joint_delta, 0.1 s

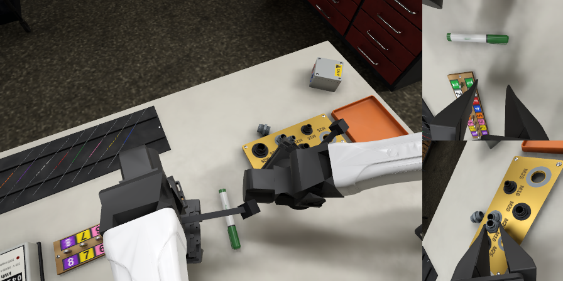R joints 55 32 93 54 134 -60, 395 -74 69, 58 -38 -72, -79 -50 -36, 22. L joints 10 3 106 70 90 72, 321 210 99, 0 -1 -100, -88 47 -1, 51. Camera 241 217 612, 42 -23 -88, -52 -85 -3

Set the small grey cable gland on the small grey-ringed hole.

R524494536474504363490
